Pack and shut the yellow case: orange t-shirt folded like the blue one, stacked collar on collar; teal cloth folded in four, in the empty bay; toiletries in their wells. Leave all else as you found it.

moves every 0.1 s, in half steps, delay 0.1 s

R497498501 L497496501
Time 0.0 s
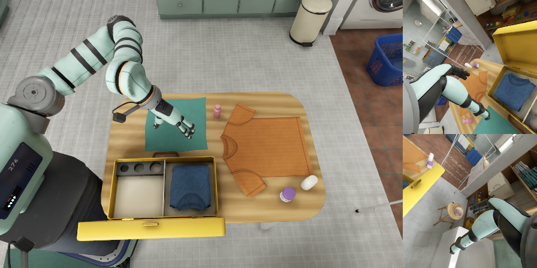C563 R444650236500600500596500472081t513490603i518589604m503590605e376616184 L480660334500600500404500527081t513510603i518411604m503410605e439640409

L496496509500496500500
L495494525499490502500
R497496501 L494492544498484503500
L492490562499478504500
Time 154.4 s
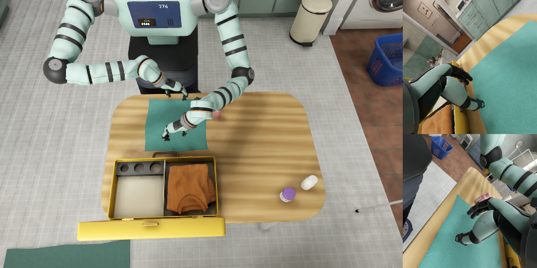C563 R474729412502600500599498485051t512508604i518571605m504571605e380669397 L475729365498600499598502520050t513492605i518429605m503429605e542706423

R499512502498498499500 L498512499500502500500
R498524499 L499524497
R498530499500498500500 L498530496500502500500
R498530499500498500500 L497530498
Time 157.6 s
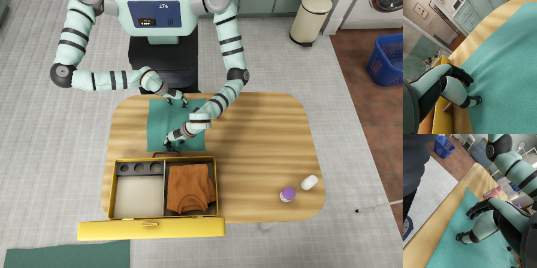C563 R474742411502600499599498488045t512510605i518567605m504567605e380679400 L475742363499600500598501517037t512484604i518434605m503434605e538710425

Rt501501500i500499500m500499500 Lt500507500
Rt501506500i500496500m500498500 Lt500501500i500501500m500502500
Rt501517498i500490499m500494499 Lt501490500i500506500
Rt501502500i500499500m500499500 Lt502476496i500514498m500506499
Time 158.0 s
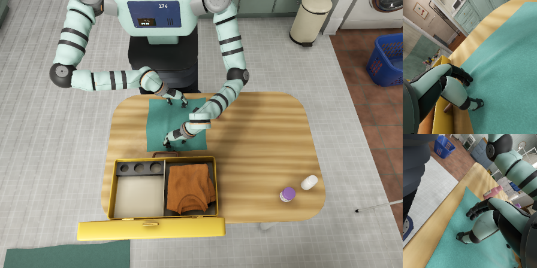C563 R473742411502600499599498488037t512514604i518561605m504564605e380679400 L474742363499600500598501517042t512489604i518433605m503435605e538710425

Rt501513498i500493499m500495499 Lt503464490i499522495m500510498
R500502500t500496501i500506501m500502501 Lt503469489i499519494m500511497
Rt500500501i500500501m500500501 Lt501487496i500510498m500508499
Rt500497501i500503500 Lt500501501i500502500
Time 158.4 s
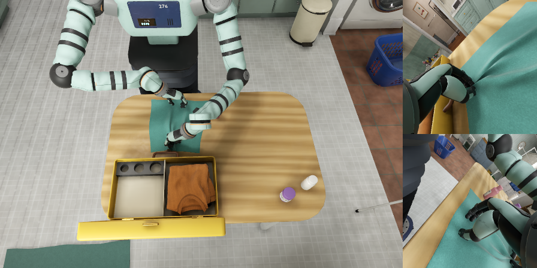C563 R473742411502600500599498488029t513519604i518560605m504562605e380679400 L475743363499600500598501517001t514461598i517449602m503445603e538710425

Rt500502500i500497499m500498499 Lt500503502m500500501
Rt501512498i500490498m500495499 Lt499509503i500498501m500498501
Rt502521494i500486496m500492497 Lt499516505i501493502m500495502
Rt502520494i499487497m500493498 Lt499517504i501491502m500494502
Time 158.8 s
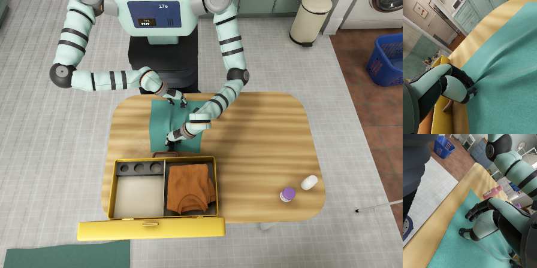C563 R473742411502600499599497488021t513524603i518555604m504559605e380679400 L475743363499600500598501517006t514466601i517449603m503446603e538710425

Rt499490502i500507502m500502501 Li501491502m500494502
Rt499482504i500512503 Lt499509501i500493501m500495501
Rt499481504i501513503 Lt499507501
Rt499487502i501510501 Lt499506501
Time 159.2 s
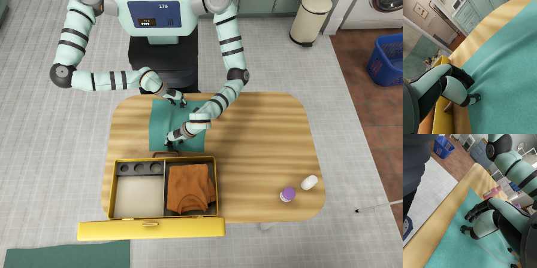C563 R474743411503600499599497488020t513526603i517557605m504558605e380679400 L475742363499600500598501517027t513479604i518440605m503440605e538710425

Rt499489502 Lm500498501
R499498502t500490501 L499498502
Rt500491501i500498500 Li500502500
Ri499496500 Lt500502500m500500501
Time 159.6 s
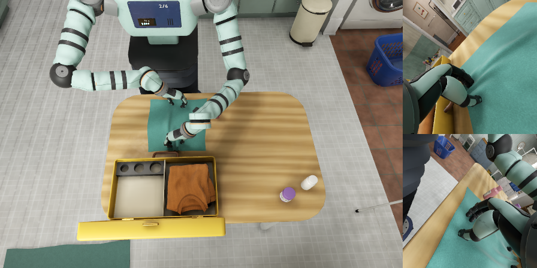C563 R474742411503600499599497488033t512517604i518564606m504560605e380679400 L475742363499600500598501517032t512483605i518438605m503439606e538710424

Rt500496501 Lm500501500
Li500501500
Rt500499501i500499500 Lt501499500
Lt501497500i500502500m500502500
R500502500i500501500m500501500 Lt501495499i500503499m500502499
R500504500t501499500i500501500 L502502501t501496499i500501499
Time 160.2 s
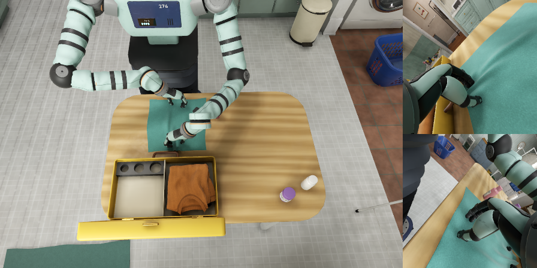C563 R474742411503600499599497488032t512515605i517560605m504560605e380679400 L475742363499600500598501517031t512483605i518441605m503440606e538710425

R502508501500500500500t501500500 L502504501499498502500t500499500i500499500m500499500
Rt501501499 Lt500501500i500497500
Rt501503499 L500502500t500502501i500498501
Ri500499500 Lm500500501
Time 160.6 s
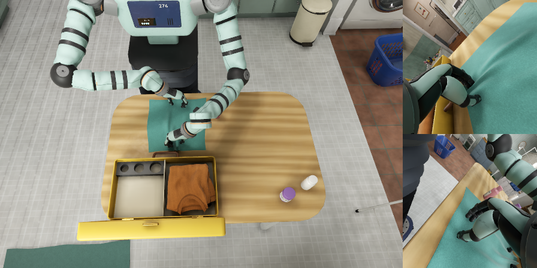C563 R474742412502600499599498488034t512514605i517561606m504561605e381679399 L475742364498600499598502518027t512480604i518441605m503440605e538710425

R500506500i500498500 Lt500497500i500502500m500501500
Rt501515498i500491498m500496499 Lt501487497i500508498m500505498
Rt503530491i500482494m500491497 Lt501481495i500512497m500507498
Rt504540484i499476490m500487495 Lt501487497i500508498m500505499
